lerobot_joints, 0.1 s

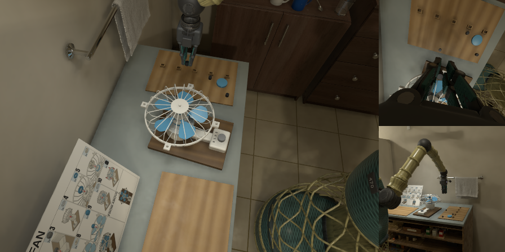R joints 143 15 -2 89 -14 -53 90, 809 -386 246, 1 0 -100, -100 5 -1, 15. Torso joints 609. Base. Camera 721 311 939, 5 -50 -86, -99 -16 4
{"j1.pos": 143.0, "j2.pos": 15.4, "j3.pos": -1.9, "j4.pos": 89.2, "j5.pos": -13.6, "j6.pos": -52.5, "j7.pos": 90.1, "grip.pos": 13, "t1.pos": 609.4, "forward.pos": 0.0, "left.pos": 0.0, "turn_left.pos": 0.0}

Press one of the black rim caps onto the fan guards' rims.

{"j1.pos": 143.5, "j2.pos": 13.8, "j3.pos": -2.0, "j4.pos": 93.9, "j5.pos": -12.8, "j6.pos": -49.1, "j7.pos": 95.7, "grip.pos": 0, "t1.pos": 608.4, "forward.pos": 0.0, "left.pos": 0.0, "turn_left.pos": 0.0}
